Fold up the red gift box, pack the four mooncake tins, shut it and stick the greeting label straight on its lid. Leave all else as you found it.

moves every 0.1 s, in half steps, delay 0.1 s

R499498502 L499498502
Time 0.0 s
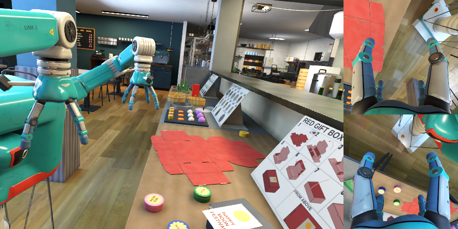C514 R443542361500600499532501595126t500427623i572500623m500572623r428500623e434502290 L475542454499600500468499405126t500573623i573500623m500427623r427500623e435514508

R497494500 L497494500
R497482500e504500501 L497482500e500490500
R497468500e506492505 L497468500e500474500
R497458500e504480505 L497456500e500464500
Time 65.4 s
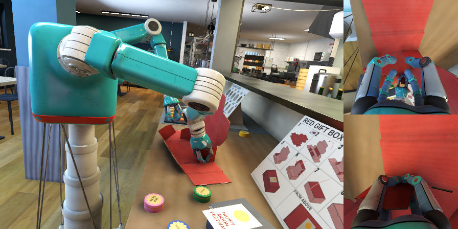C514 R547597456535593510417525550001t500493622i507500621m500507622r493500622e526514386 L513576524531590470550511586030t500522623i521500623m500478623r479500623e471463560

L499508534508498499500e492508521
L498510533507498500500
L497512538508500499500
L496516542510500497500e489514524
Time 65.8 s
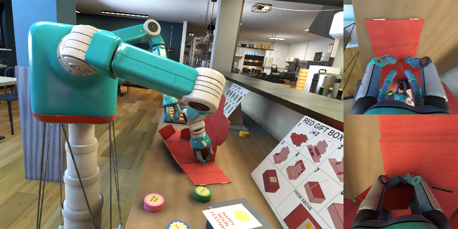C514 R547597456535593510417525550001t500493622i507500621m500507622r493500622e525514386 L513578532533591476549505587030t500522623i522500623m500478623r478500623e469463563

L497524555511498498500e486522532
L496536562511496498500e486534539
L498546546508498499500e491544536
L501550528e498550526
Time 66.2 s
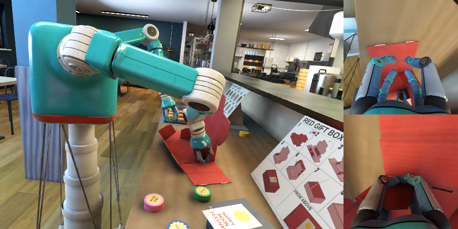C514 R547597456535593510417525550001t500493622i507500621m500507622r493500622e525514386 L511584544535592484547497588030t500522623i522500623m500478623r478500623e467468570

L501552518503500500500
L503542512
hold
L503504502
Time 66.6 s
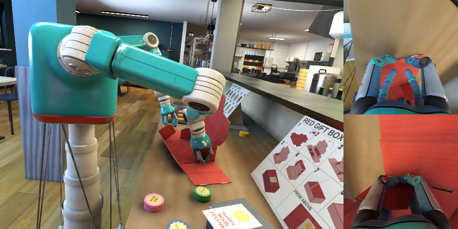C514 R547597456535593510417525550001t500493622i507500621m500507622r493500622e526514386 L511594547535592485547496588030t500522623i522500623m500478623r478500623e467478574

hold
hold
L501510498
L499518494
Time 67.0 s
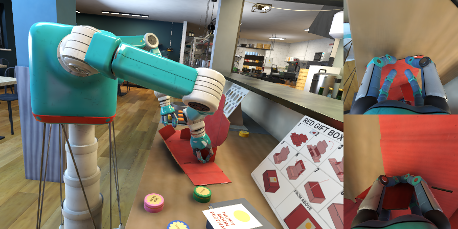C514 R547597456535593510417525550001t500493622i507500621m500507622r493500622e526514386 L511594547536592485547496588030t500522623i522500623m500478623r478500623e467479575

L500516493
L503510490
L506504485
L508504483497500500500
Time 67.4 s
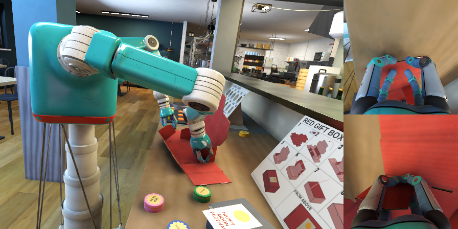C514 R547597456535593510417525550001t500493622i507500621m500507622r493500622e526514386 L511597545536592485547496588030t500522623i520500623m500478623r478500623e467482575

L506502489i502500501
hold
Li501500501
L503504492
